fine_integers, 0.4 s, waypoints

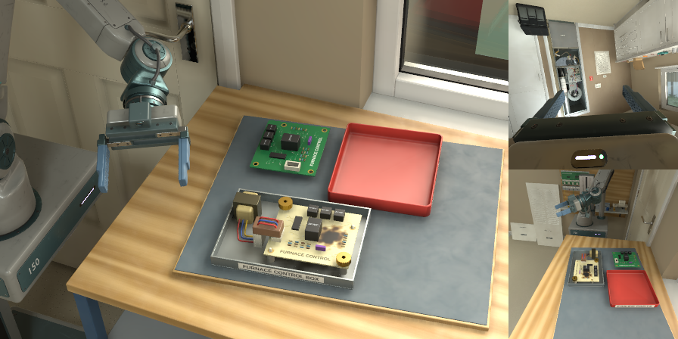R 455 -78 268, 38 -88 -28, 92 39 4, 110. Base. Camera 1000 -871 1122, -31 68 -67, 93 37 -5
45533,-7819,26753,10872,15868,-7679,11000,0,0,0

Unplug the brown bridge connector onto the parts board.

45846,-6413,28459,13885,14884,-4013,11000,-1,0,1
